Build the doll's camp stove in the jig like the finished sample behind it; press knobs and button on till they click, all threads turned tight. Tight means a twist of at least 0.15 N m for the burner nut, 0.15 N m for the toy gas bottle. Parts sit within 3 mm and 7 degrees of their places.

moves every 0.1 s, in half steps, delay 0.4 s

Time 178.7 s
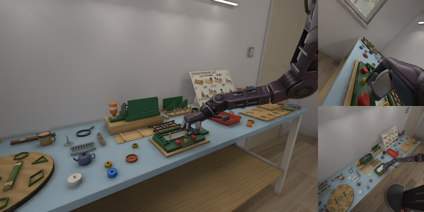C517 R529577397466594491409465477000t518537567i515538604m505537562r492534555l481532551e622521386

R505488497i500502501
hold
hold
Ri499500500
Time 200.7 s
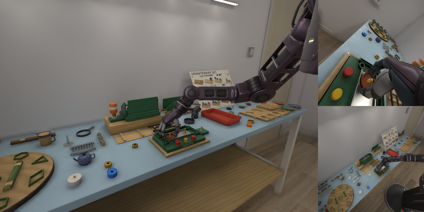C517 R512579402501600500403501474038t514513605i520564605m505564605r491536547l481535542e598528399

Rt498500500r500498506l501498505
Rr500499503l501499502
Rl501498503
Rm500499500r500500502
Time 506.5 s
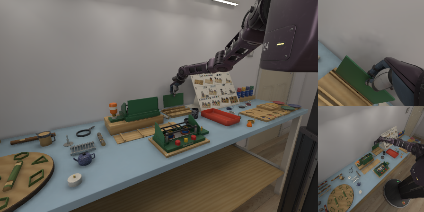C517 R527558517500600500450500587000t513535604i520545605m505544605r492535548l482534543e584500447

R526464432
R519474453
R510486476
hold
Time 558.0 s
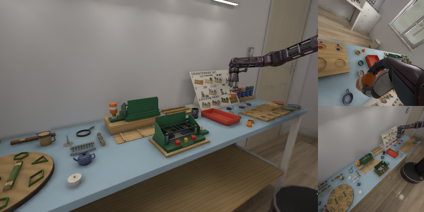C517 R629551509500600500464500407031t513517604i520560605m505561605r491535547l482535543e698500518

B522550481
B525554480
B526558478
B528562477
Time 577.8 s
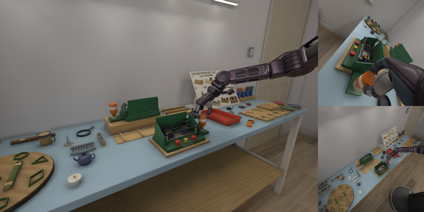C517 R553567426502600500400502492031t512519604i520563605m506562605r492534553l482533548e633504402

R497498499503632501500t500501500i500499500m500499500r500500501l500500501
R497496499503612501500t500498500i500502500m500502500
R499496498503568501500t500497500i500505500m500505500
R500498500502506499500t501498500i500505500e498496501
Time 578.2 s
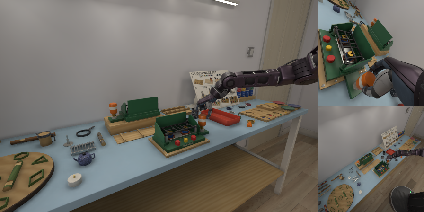C517 R553567426501600499417501556031t512518604i520562605m505561605r492533551l483533546e637513396

R500500500502440499500i500502500e542464527
R502500499500394500500
R502500496500374500500
R501498497500372500500t500499500
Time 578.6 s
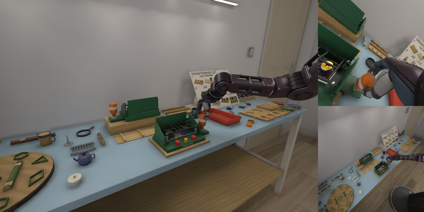C517 R553566426500600500473500596036t511515604i520564605m505563605r492533551l482533547e627524388

R500496500500384500500r500500502l500500501
R499496503498396501500r500500503
R499496503498398501500m501501500l500500502
R498498501499396503500
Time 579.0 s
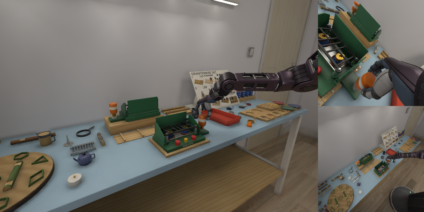C517 R553567426501600500421501561040t512513604i520566605m505566605r492533552l482533547e637512396

R498498497501392502500t501505500i500495500m501496500r499500502l500500502
R498498497501384502500
R498496494499392503500i500500501e395490509
R499496496498430501500t500504500i500501500m500501500
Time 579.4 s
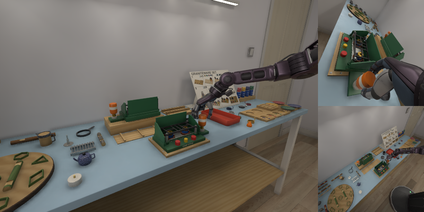C517 R554567426502600500400502497041t512512604i520566605m505566605r492533554l482533548e632506401

R501496497500488500500i500498500m500499500r500501499
R502500499502554499500t500513498i499493499m499494499r500500498l500500499
R503500498502598499500t501520494i499489498m499490497r500500497l501500498
R503498498502610499500t502522494i499489498m499490497
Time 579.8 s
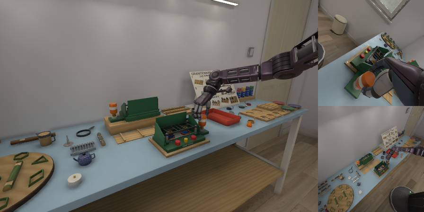C517 R553567426500600500421500439035t513516604i520564606m506563605r491533556l482533550e619506402

R501498497501606502500t503522493i499487497m500488496r500500497l501500498
R499498496501602502500t503521494i498486497m500488497l501500498
R498498494499602503500m500489497r500500498e540526477
R497498495498606501500r500500498l500500498e519556460
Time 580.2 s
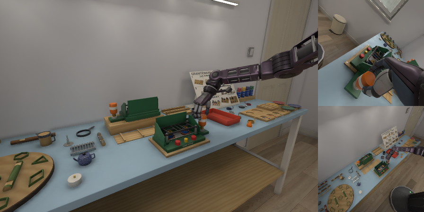C517 R553567426501600500410501455031t512519604i520564606m505562605r491533554l482533549e624506402

R498498497499616503500
R499498498501626502500t503515496i499492498m500493498
R497498499503632501500t501504500i500498500m500498500r500500501l500500501
R497498499500620500500t500499500i500502500m500502500
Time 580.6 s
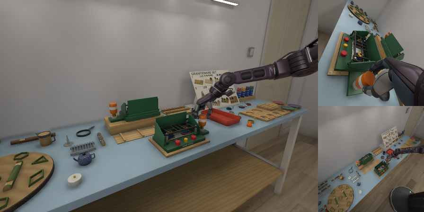C517 R554567426501600500402501520030t512519604i520563605m505561605r492533552l483533546e636506401

R497498499500576500500t500497500i500504500m500504500
R499500498500520500500t501495500i500506500m500506500r500500501
R502500499501452497500t502495500i500504500r500500502l500500501
R502500499501402497500t502496500i500501500m500502500l500500503e563446542
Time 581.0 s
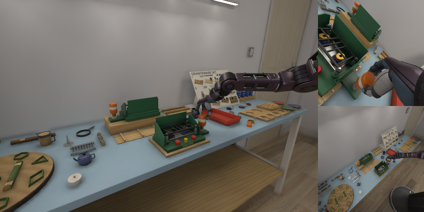C517 R553567426500600499444500583031t511518604i520562605m505561605r492533550l482533545e633519391

R503500498499376498500t501499500i500499500r500500502
R502500496500374500500l501499502
R501498497498384501500r500500501l501500501
R500498500498394501500r500501501
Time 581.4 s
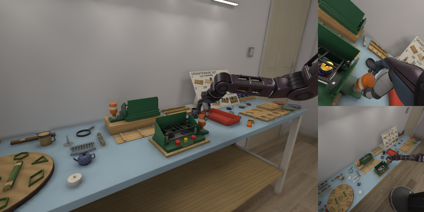C517 R553566426500600500463500593042t511512605i520568605m505567605r492533552l482533546e628523389

R499496503498398501500t500501500l500500501
R499498503499398503500r500501501
R497498499499394503500t500505500i500495500m501495500r500500501
R498498497501384502500
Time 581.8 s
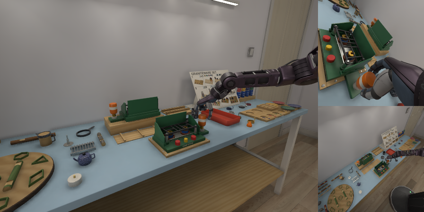C517 R553567426501600500405501532043t512511605i520567605m505567605r492533554l482533549e636508399

R497496495500386500500t500505500i501500500m500495500e389488508
R499496496500422500500t500505500i500501500m500501500
R501496497500464500500t500501500i500499500m500499500
Rt501509498i499494499m500496499r500500499l500500499
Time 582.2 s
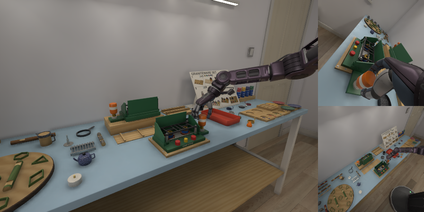C517 R554567426501600500403501476041t512512605i520566605m505566605r492534555l482533550e630507401

Rt501514497i499491499m500492498r500500497l501500498
hold
R501498497500530500500t501514497i499493499m500492498l501500498
R502500499502576499500t501516496i499491499m500491498r500500498l501500498
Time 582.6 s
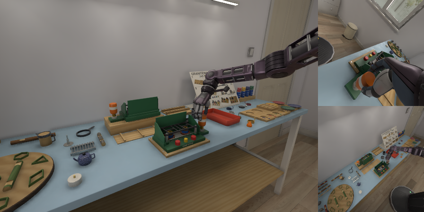C517 R553566426500600500429500429035t513517605i520565605m505564605r492534556l482533550e614505402

R502498499502606499500t501517496r500500498e608496499
R502498499501610502500t501518495i499491498m500490497r500500498l500500498
R502500499501604502500t502521494i499488497m499488496r500500498l500500498
R499500496499602503500t502522493r500500498e553510486
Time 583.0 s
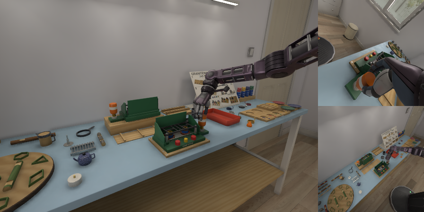C517 R553567426501600500426500432032t513518604i520562605m505562605r492533553l483533548e616506402

R499500496499602503500r500500498l500500498e535542469
R499500496498610501500r500501498l500501498
R499498498500620500500e490574449
R500498500502628499500t501511498i499494499m500494499l501500500
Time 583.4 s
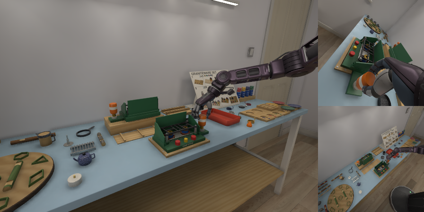C517 R553567426501600500400501501031t513519604i520562605m505562605r492533550l483533546e635505401

R500498500503630501500t499500500i500499500m500499500r500499501l500499501
R500498500502608499500t500498500i500502500m500502500r500499501
R500498500502564499500t500496500i500504500m500504500
R500500500502498499500i500505500m500505500e502494506
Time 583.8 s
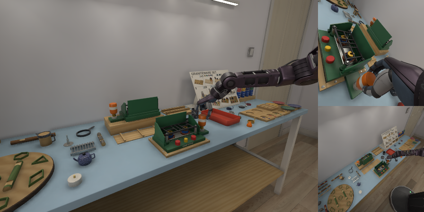C517 R553567426500600499425501566031t512519604i520562605m505562605r492534548l482534544e635517393

R502500499500434500500i500502500m500502500
R501500497499390498500
R502498496499372498500
R499498496500374500500t500498500r500500502l500500501
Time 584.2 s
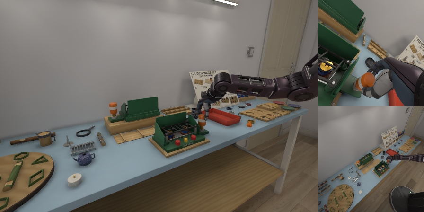C517 R553566426500600500473500596036t512515604i521564605m505564605r492533549l482532545e626525387

R499496498499386503500r500500503l500500502
R498496501499394503500i499500500m500501500l500500503
R499496503498398501500l500500502
R500498500498398501500m501501500r500500502l500501503
